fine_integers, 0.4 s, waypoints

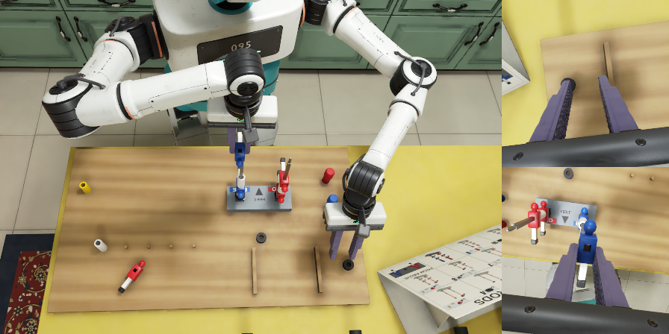R 367 -72 311, 0 -1 -100, -31 -95 1, 21. L 626 116 109, 35 -11 -93, -28 -96 0, 38. Base. Camera 766 -221 1103, -39 18 -90, 32 95 5
36668,-7172,31059,30956,-4999,-59,2118,62617,11631,10870,30017,-4342,5725,3818,0,0,0

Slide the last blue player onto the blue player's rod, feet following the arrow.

36782,-6569,28966,31055,-4685,-5,0,62604,11583,10844,30016,-4347,5725,3818,2,-2,-1
